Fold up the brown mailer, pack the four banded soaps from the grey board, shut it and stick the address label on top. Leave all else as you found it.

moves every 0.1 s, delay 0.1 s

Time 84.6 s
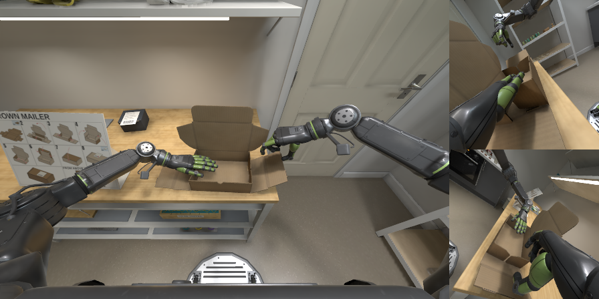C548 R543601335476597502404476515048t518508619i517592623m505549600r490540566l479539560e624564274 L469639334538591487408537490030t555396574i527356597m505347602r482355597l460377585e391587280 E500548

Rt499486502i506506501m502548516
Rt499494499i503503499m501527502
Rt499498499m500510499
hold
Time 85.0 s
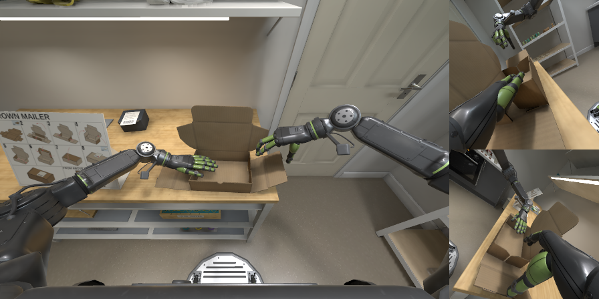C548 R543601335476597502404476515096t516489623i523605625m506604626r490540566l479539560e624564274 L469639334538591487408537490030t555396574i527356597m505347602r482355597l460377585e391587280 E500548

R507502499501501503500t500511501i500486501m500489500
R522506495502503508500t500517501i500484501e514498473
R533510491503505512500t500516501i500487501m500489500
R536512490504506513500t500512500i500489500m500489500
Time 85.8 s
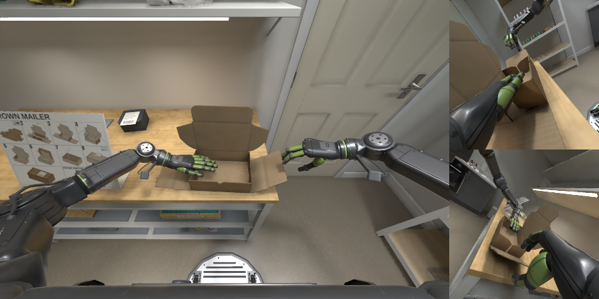C548 R564609330454588511414453522056t515512624i523583626m506582626r490540566l479539560e631563255 L469639334538591487408537490030t555396574i527356597m505347602r482355597l460377585e391587280 E500548

R522520501501500504500t501512499i500492499m500495499r500500498l500501498
R514523502500500503500t500503500i500499500m500497499r500501500l500501500
R505525502500500503500t500498500m500499500r500500501 Ll500499499
R499527502501500503500r500500501l500500501
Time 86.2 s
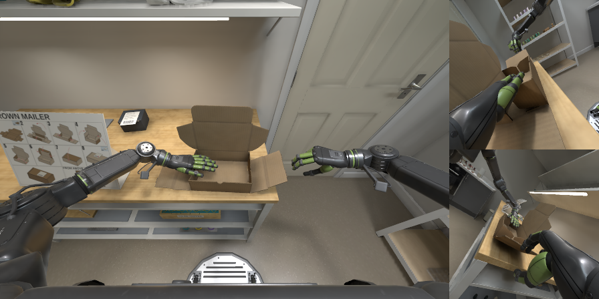C548 R572618330449585513418447521045t516518624i523578625m506579625r490540565l479539559e631565253 L469639334538591486408537489030t555396574i527356597m505347602r482355597l460377584e391587280 E500548

R493522502501500503500
R487511502501499504500
R483502503501500505500e496514501
R481499503501500505500e496515498 Ll500500501
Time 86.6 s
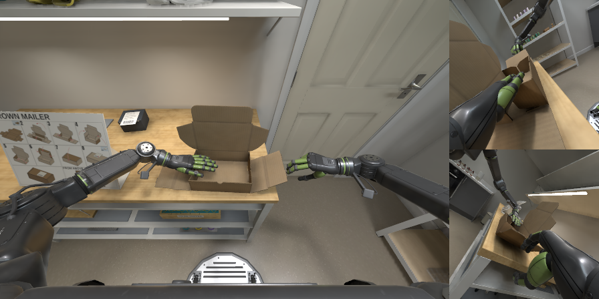C548 R569625330444581514421442520052t515514624i523580626m506580625r490540566l478539560e630571255 L469639334538591486408537490030t555396574i527356597m505347602r482355597l460376583e391587280 E500548

R480497502502500506500e496515499
R478492503502500507500e496513498 Ll500502503
R477489502502500508500e495515499 Ll500503503
R477488502502500509500e494516499
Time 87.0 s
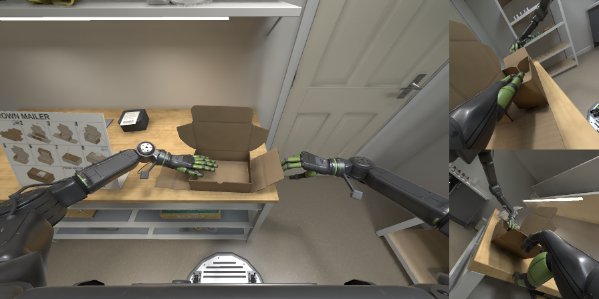C548 R560622331436575516427434518052t515513624i523580626m506580625r490540566l478539560e628577255 L469639334538592487408537490030t555396575i527356597m505347602r482355597l460377585e391587280 E500548

R476489503501498508500e492518501 Ll500501502
R474488504501496505500e489520506 Ll500501501
R472488505501495503500e487522508 Ll500501501
R472489504501494503500m501501500e485523510 Lt496501504
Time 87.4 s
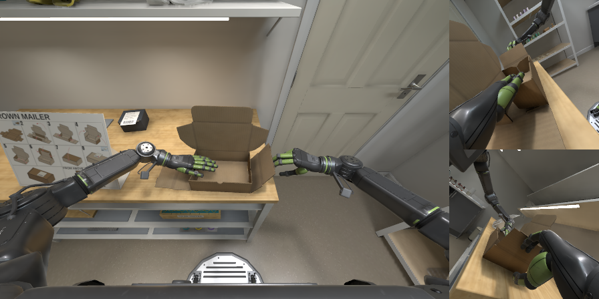C548 R549617332428568515433427514051t515513624i523580626m506580625r490540566l478539560e624585256 L469639334538592487408537490030t555396575i527356597m505347602r482355597l460379587e391587280 E500548

R468491505500492503500e480525515 Ll499499499
R461495507500489503500
R458500508500488501500
R462506507500488498500i501501500
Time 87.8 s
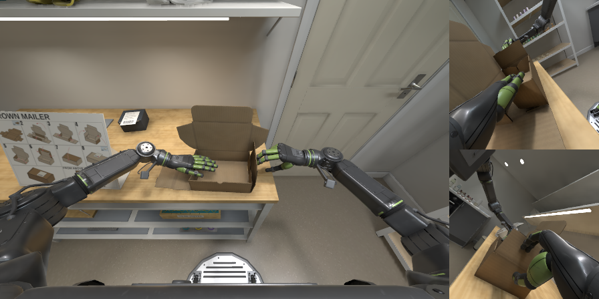C548 R535613333424565505436424505052t515513624i523579626m507580625r490540566l478539560e616595263 L469639334538592487408537490030t556396574i527356597m505347602r482355597l460378586e391587280 E500548

R470509505500490493500m499500500 Ll500500499
R479511501500493488500
R487510499500496485500
R493508499501498485500m500503501 Ll500499500
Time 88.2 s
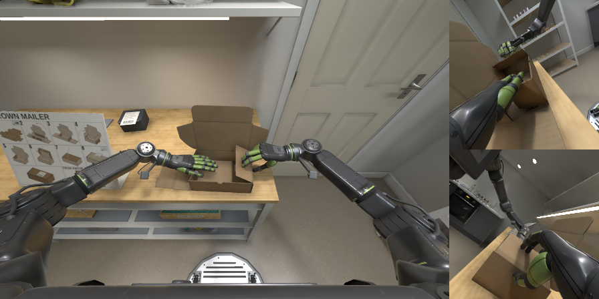C548 R524617334432573496427432496051t515513624i524580626m506579625r490540566l478539560e608597274 L469639334538592487408537490030t556396574i527356597m505347602r482355597l460378585e391587280 E500548

R495505501501500486500e505485509 Ll500499499
R495503501501500486500 Ll501500501
R495503501501500486500 Lt495501504l501503503
R495504501500500486500 Ll500501500
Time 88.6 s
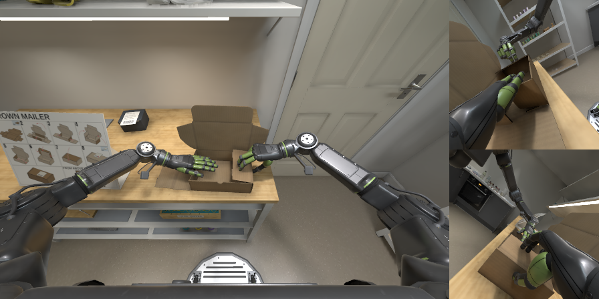C548 R522620334449586497414449494052t515513624i524580626m506581625r490540566l478539560e609591278 L469639334538592487408537490030t556396574i527356597m505347602r482355597l460377585e391587280 E500548

R495504501500500487500m501501501 Ll500502501
R495504501501500487500 Lt496502505l499499499
R495505500501500486500 Lt495502505l500500501
R496505500501500486500 Ll499500500
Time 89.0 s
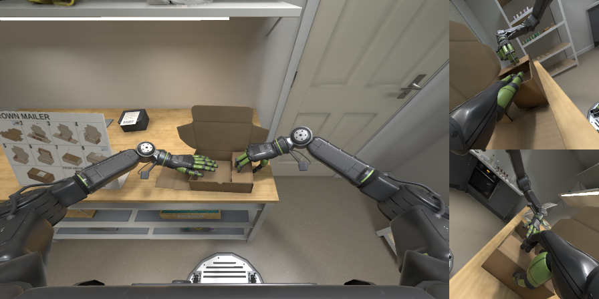C548 R521621334466594498406466493052t515513624i524580626m507581625r490540566l478539560e609586283 L469639334538592487408537490029t554396574i527356597m505347602r482355597l460377585e391587280 E500548

R496506500500500486500 Lt497502505l500500499
R496506501500500486500 Lt499502505
R496504501500500489500m499500500 Ll500499499
R498502501i499500500 Lt495501505l500499499
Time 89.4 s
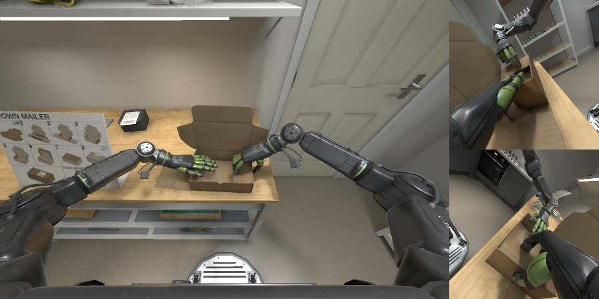C548 R521623334486599499401485493053t515513624i524580626m507582626r490540566l478539560e606582288 L469639334538591486408537489030t556396574i527356597m505347602r482355597l460377584e391587280 E500548

Rm499499500 Lt494501505
Ll500500501
Lt494501505
Rm500498500 L499515498l500501502
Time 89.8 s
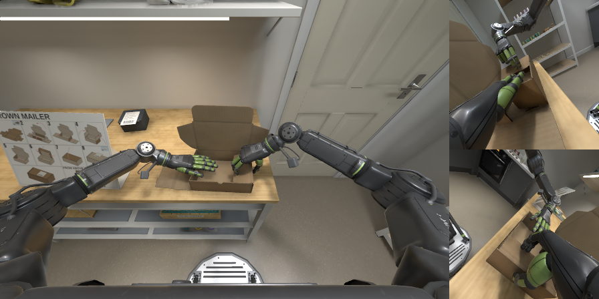C548 R521623334488599499401488493053t515513624i523580626m506582626r490540566l478539560e606582289 L469639334538591486408537489030t556396574i527356597m505347602r482355597l460376583e391587280 E500548

L500511498l499500500
L501508498l499501500
L502506498l500501501
Ri501500499m500498499 L502504498t495500503l500500499
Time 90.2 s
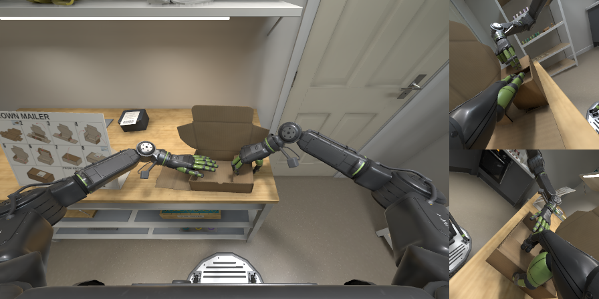C548 R521623333488599499401488493053t515513624i523580626m506581626r490540566l478539560e606582289 L469638333537592486407536490031t555397576i527356597m505347602r482355597l459377585e391586279 E500548

Rt499501500 L502504497l500501501
Rm500497499 L502503497
Rm500497500 Lt497500501l501501501
Ri500500501 L501503498t498500500
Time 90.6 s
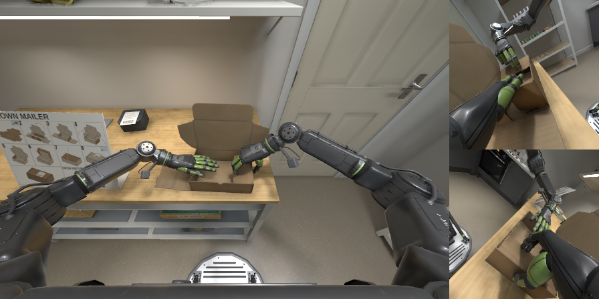C548 R521624333488599499401488493053t515513624i524581625m506581625r490540566l478539560e606582288 L470638332537592486407536489031t553397578i527356597m505347602r482355597l460378585e391586279 E500548

Rt499502500 Lt499500500
Lt501500500l500501501
Lt502500500
Lt502500499
